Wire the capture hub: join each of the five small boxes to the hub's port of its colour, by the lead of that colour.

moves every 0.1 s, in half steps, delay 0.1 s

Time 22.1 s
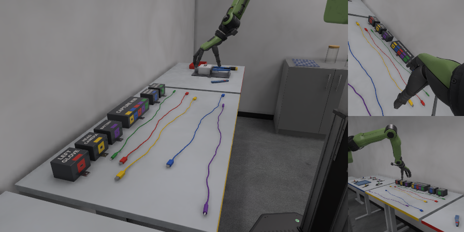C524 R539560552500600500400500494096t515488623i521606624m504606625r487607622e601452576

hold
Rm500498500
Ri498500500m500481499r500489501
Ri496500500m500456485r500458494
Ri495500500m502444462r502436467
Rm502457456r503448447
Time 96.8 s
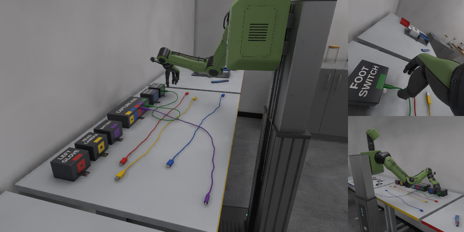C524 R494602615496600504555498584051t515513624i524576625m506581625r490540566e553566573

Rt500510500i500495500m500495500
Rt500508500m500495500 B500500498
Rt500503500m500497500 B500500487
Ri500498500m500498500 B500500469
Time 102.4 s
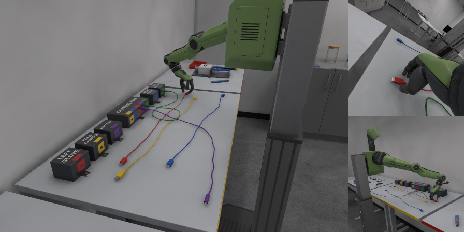C524 R518617620502600501585499447029t515525625i523568625m506569625r490540566e531536580

R500512500
hold
hold
Rt500505500i500497500m500496500
Rt500506500i500496500
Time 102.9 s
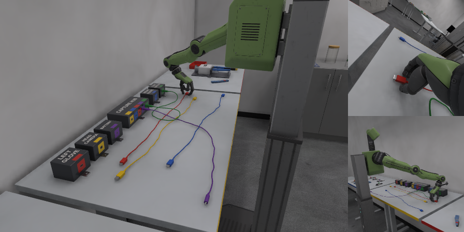C524 R518619620502600503586500450029t515525624i523568625m506569625r490540566e533541578

Rt500506500m500495500
Rt500506500i500496500m500495500
Rt500506499i500496500m500495500
Rt500506499i500496500m500495500
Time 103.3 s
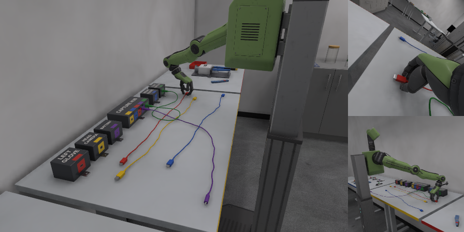C524 R517619620501600503586500450020t515529625i523564625m506563625r490540566e533541578

Rt500506499i500496500m500495500
Ri500496500m500495500
Rt500500499i501500500m501500500
Rt500508498i500497499m500498499r500500499
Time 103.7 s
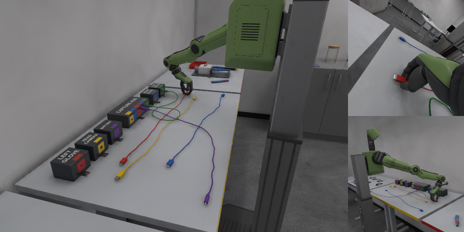C524 R517619620501600503586500450012t515532625i524560626m506558625r490540566e533541578

Rt501516495i499494497m500495497r500500497
Rt502521493i498491497m499492496
Ri498491497m499491496r500500497
Rr500500497
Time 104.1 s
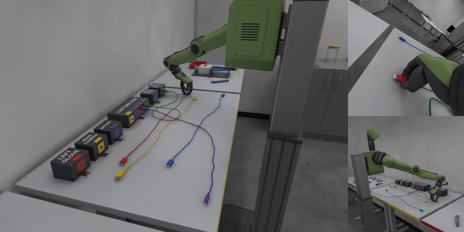C524 R517619620502600503586500450010t515534624i524560625m506558625r490540564e533541578

hold
Rr500500497
hold
Ri499490497r500501497
R500492500498500498500
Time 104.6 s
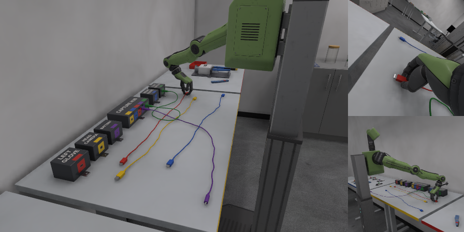C524 R517619620502600503586500450009t515534624i524560625m506557625r490540560e533541578

R500480500498500496500
R500464502494502495500t502519493r500501498
R500454502492504495500
R500454502490506497500
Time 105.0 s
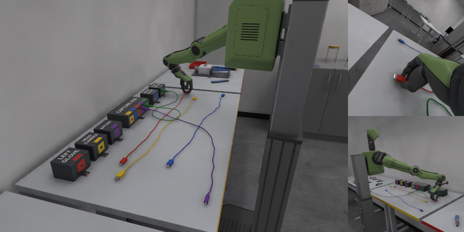C524 R518616620504600501586497450009t515534624i524560625m506557625r490541558e533542578

R500466500492506499500
R500480500
hold
hold
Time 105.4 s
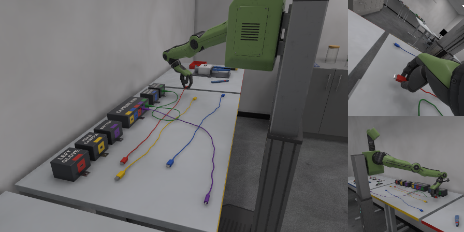C524 R517608620505600496584494447009t515534624i524560625m506557625r490542556e532535580

R500500498500500500500
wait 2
R500492500e500492500
R500478500e500478500
R500462500e500462500
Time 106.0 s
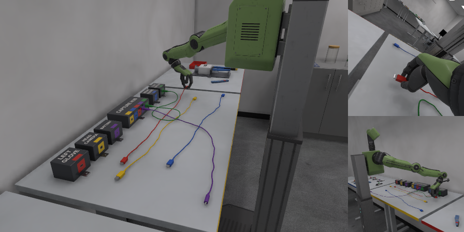C524 R518608620505600495584493447009t515534624i524560625m506557625r490542556e532535580

R500450498e500456500
R500440498e502452500
R500444498e500452500
R502450498e500452500
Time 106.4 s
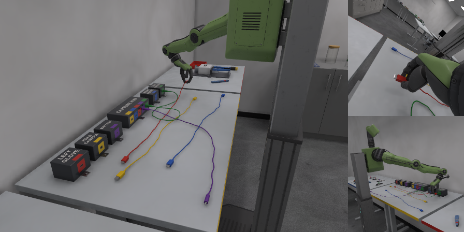C524 R517598620505600495584493447009t515534624i524560625m506557625r490542556e532526580

R502452498e500452500
R502450498e500452500
R500450498e500452500
R500452498e500452500
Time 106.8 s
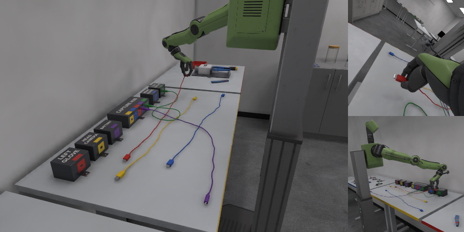C524 R517588620505600495584493447009t515534624i524560625m506557625r490542556e532516580

R500456498e498452500
R500466498e498454500
R500482498e498470500
hold
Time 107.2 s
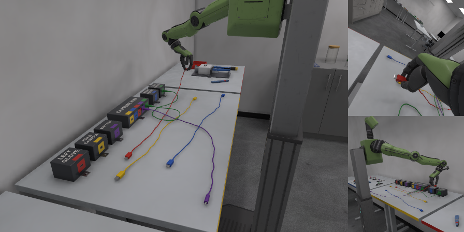C524 R517579620505600496584493447009t515534624i524560625m506557625r490542556e532507580

R500500500
hold
hold
B500500501
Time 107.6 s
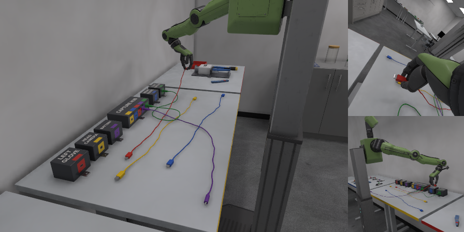C524 R517578620505600496584494447009t515534624i524560625m506557625r490542556e532505580

B499500505
B497500514
B495500524
R498498498 B494500534
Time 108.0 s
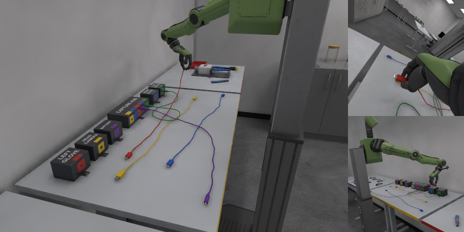C524 R515578618505600496586494449009t515534624i524560625m506557625r490542556e531505579

B493500543
R496498498 B491500552
B489499559
B487499566
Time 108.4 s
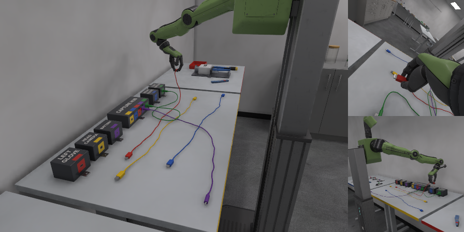C524 R499578607505600496591494460009t515534624i524560625m506557625r490542556e521505572

R500498498 B487499572
B486499576
B485499581
R498500498 B484499583
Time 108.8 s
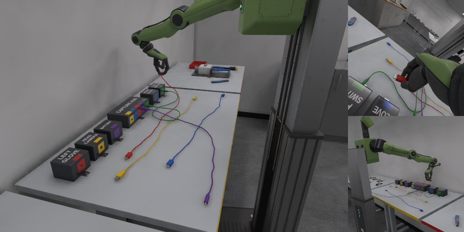C524 R478578586506600498598494480009t515534624i524560625m506557625r490542556e507505556

B484499585
B485499586
B485499586
B485499585
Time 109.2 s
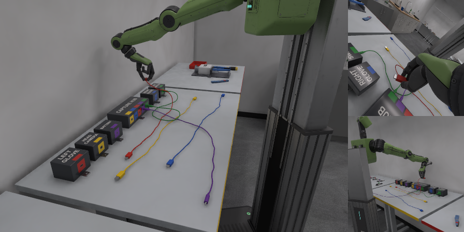C524 R459578556506600499600494505009t515534624i524560625m506557625r490542556e495505535

B485499581
B485499577
B486499572
B488499567
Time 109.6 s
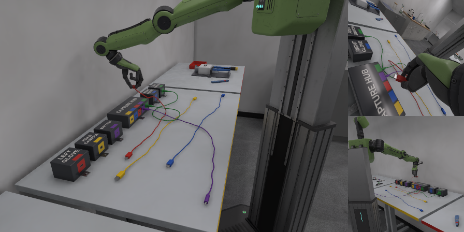C524 R449578524507600501596493527009t515534624i524560625m506557625r490542556e489505511

R500500502 B489499560
B490499552
R500500502 B492499543
B494499534
